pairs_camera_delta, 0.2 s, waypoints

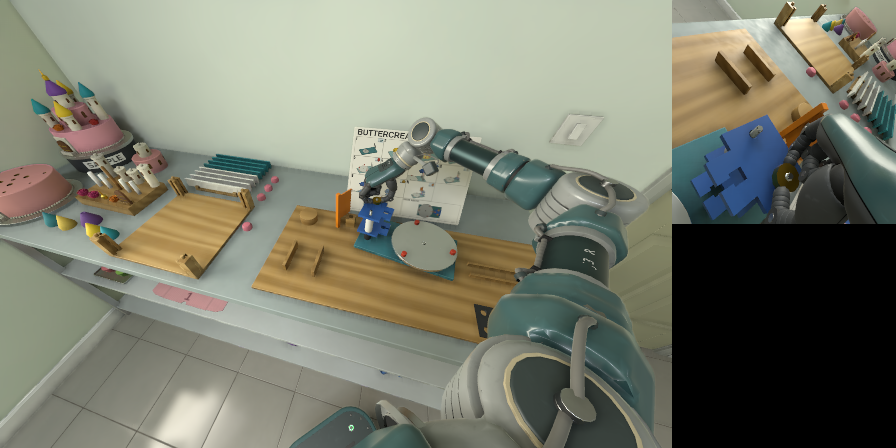R 120 -63 673, 1 69 72, -100 5 -4, 10, tips 16 28 106, 18 63 108, 7 43 66, -9 40 59, -21 40 53. Base. Head -29 46. Camera 561, 0 -69 -72

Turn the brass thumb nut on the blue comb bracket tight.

position x=+1 y=-2 z=+1 rotation rx=-0.1 ry=+12.3 rz=+13.2 grip=-10 thumb thumb_x=+4 thumb_y=+19 thumb_z=-9 index index_x=+4 index_y=-20 index_z=-12 middle middle_x=+0 middle_y=+0 middle_z=-2 ring ring_x=-1 ring_y=+1 ring_z=-2 little little_x=+0 little_y=+1 little_z=-2 | base forward=+0 left=+0 turn_left=+0.0 | head pan=+0.1 tilt=+0.0
